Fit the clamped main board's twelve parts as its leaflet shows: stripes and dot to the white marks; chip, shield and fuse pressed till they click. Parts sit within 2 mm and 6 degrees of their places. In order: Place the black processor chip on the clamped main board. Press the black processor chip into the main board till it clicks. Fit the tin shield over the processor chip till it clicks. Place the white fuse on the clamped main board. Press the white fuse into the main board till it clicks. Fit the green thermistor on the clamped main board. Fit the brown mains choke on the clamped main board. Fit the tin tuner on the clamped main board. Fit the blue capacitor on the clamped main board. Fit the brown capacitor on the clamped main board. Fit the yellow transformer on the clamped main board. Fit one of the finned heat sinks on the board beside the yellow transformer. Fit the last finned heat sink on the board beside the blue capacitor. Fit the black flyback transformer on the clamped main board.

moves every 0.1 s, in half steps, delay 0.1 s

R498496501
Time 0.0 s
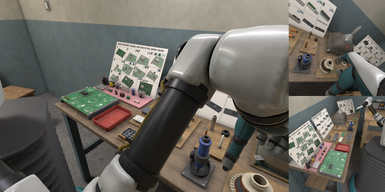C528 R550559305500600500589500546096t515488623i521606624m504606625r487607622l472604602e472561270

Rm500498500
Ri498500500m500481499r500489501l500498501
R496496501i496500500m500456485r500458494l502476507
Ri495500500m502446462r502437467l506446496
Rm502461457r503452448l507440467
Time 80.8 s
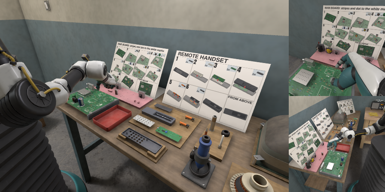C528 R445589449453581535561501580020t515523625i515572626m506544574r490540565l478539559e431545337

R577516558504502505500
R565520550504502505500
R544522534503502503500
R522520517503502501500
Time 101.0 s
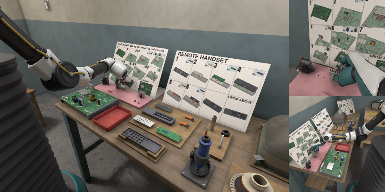C528 R457601486451579538561500579003t515534625i516560626m506543575r490540566l479539559e425548380

R497492499t501512496i502488496
R497482499i502489496m500500497r500500497l501500497
R490472487t502512496i502488496m500500497r500500497
R479466468500502500500m500500497r500500497l501501498
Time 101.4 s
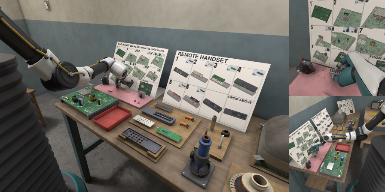C528 R457600486451579538561500579002t515534624i516558625m506544571r490540563l479539556e425548379

R463464446500504500500i502489496m500500497r500500497l500500498
R450466427500504500500
R441472416500504500500m500500497r500501497l500500498
R439476412
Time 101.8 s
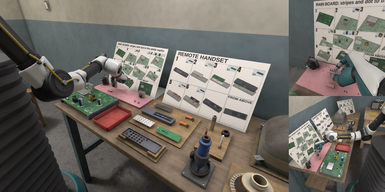C528 R449593474452579539563500577001t515535624i516559625m506544568r490540560l479540554e422553360

R444484419501502502500m500500497r500501498l500501498
R450494429501502502500
R464504452500502500500m500501498r500501498
R479510474
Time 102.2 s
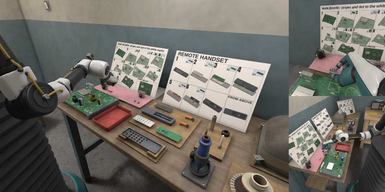C528 R439591458453579540565500576002t515535624i516559625m506544564r490541557l478541552e418553343

R490512491500500500500m500501498r500501499l500501499
hold
hold
hold
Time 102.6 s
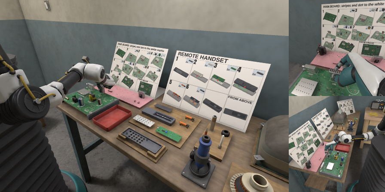C528 R437593456454579540565500576002t515535624i516559625m506545562r490542556l478542551e416553342

hold
hold
R499498503
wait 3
R498504501501502502500
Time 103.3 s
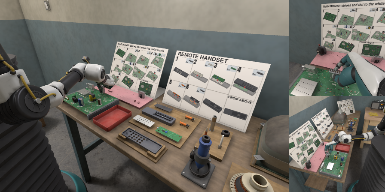C528 R437593456454579540565500576002t515535624i516559625m506545562r490542556l478542551e416554342

R498510501
R498510501501502502500
R498508501
R498508501
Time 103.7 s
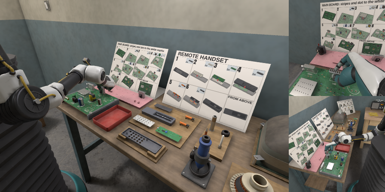C528 R437596456453578541566500575002t515535624i516559625m506545562r490542556l478542551e415554342

R498506501
R498504501
R498502501
hold
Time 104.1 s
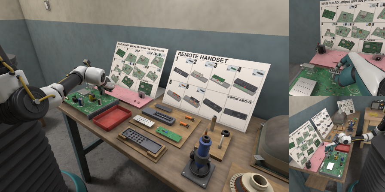C528 R437597456453578541566500575002t515535624i516559625m506545562r490542556l478542551e415554343

hold
Rt501506498i501494498
Rt499500500i500499500
R498496501t500498500i500502500
R498494501t500496500i499504500
R498486501
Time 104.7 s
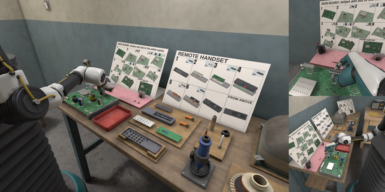C528 R437597456453578541566500575006t515532624i516561625m506545562r490542556l478542551e415554343

R503476501i499503500m500500501r500500501l500500501
R519470499t500498500i500502500m500499505r500500503l500499504
R540474497i500502500m500497506r500499503l500499503
R569480494497498497500m500500505r500498507l501498505
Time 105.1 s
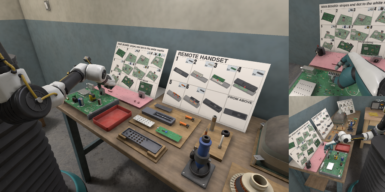C528 R441592456453578541566500575010t515529624i516565625m507544567r490542559l478541554e420552342

R594484493497496497500m500500503l500500503
R608486491496496495500t500499501m500500502l500500503
R610488491m500500502r500500502l500500502
R610492491498498494500m500500502r500500502l501499502
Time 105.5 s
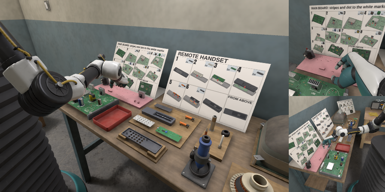C528 R462590454454580538565501576011t515528625i516565625m507543570r490540565l478540558e439542342

R612494490498498494500m500500502
R610496491496498495500m500500502
R610498491496498495500m500500502
R606500490496498495500m500500502
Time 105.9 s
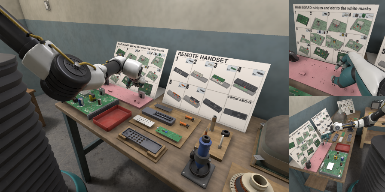C528 R486590453456582536563500578011t515528625i516565625m507543572r490540566l479539559e450534349

R593504491
R566508493499498496500
R537510496
R514506499
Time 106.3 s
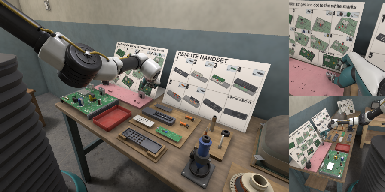C528 R501592451457583534562500578011t515528625i516565625m507543574r490540566l479539559e453530359

hold
hold
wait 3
R497496497
hold
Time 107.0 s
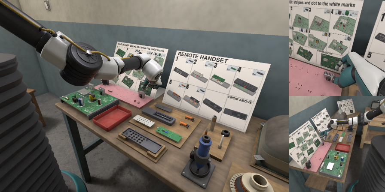C528 R501593451457583534562500578011t515528625i516565625m507543574r490540566l479539559e453531360

hold
hold
R489506504498498501500
R483516511
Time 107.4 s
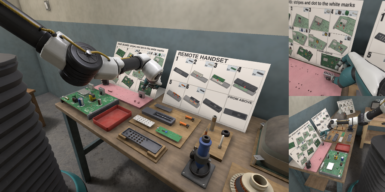C528 R501593451457584534562500579011t515528625i516565625m507543574r490540566l479539559e453531360

R476528516
R474530517499498498500
R477526513
R485516510
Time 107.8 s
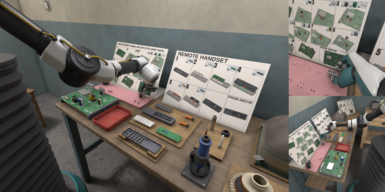C528 R496600454456584533561501580011t515528625i516565625m507543574r490540566l479539559e449534364

hold
hold
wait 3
R497498499t500506500i500495500
R497500499
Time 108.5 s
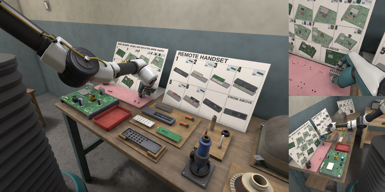C528 R496601455457584533561500580011t515528625i516565625m507543574r490540566l479539559e448535366

Rt500506500i500495500
Rt500506500i500495500
Rt500501499i500497500
Rt500505498i501495498
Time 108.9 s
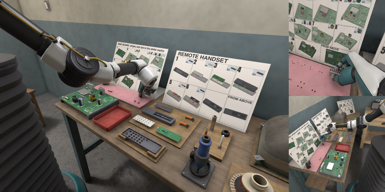C528 R496601455457584533561500579003t515534625i515560626m507543574r490540566l479539559e448535366

Rt501510496i502491496m500500498r500500497l500500498
R497494499t501515495i502488495m500500497
R497484499m500500497r500500497l501500497
R494472496t502513496m500500497r500500497
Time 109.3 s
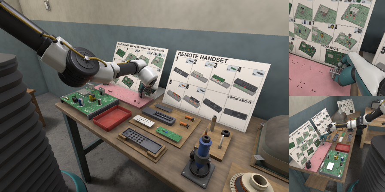C528 R496601455456584533561501579001t515535624i516559625m507543571r491540563l479539557e449535365

R474462484m500500497l501501498
R450456472500502500500m500500497r500500497l500500498
R428458460
R412462451m500500497r499500497l500500498
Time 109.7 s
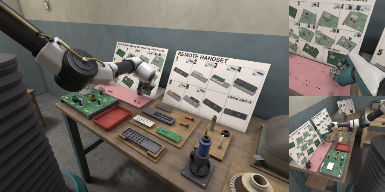C528 R490594451457584533561501579001t515535624i516559625m507544568r491540560l479540554e450533349

R404470448501502502500
R401476447t501512496m500500497r500501498l500501498
R402480448
R402482448501502502500
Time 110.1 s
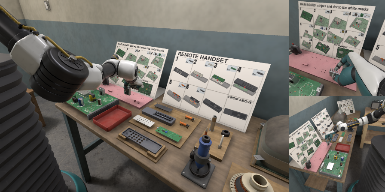C528 R471589440458584533563500578001t515535624i516559625m507544565r490540558l479540552e450526329

R402482448m500501498r499501499l500501499
R401482447
R404482448
R404484448500502500500r500502499
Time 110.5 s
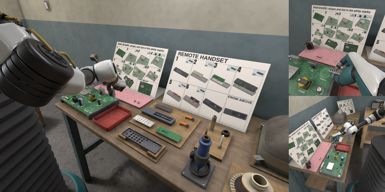C528 R452586429458584534564500577002t515535624i516559625m507545563r490541557l478541551e447521316

R407488451
R415496454
R435518466501500502500
R457542478
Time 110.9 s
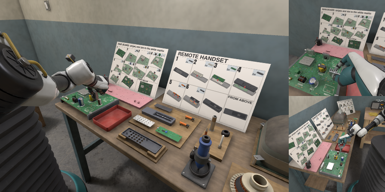C528 R434584419459584535565500576002t515535624i516559625m507545562r490543556l478541551e433525305

R478544494
R492534501498500501500
R499518503
hold
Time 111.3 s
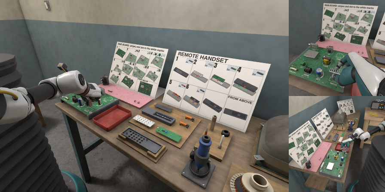C528 R430593417458584535565500576002t515535624i516559625m507545562r490543556l478541551e422532305

R498500501
hold
hold
R499506503
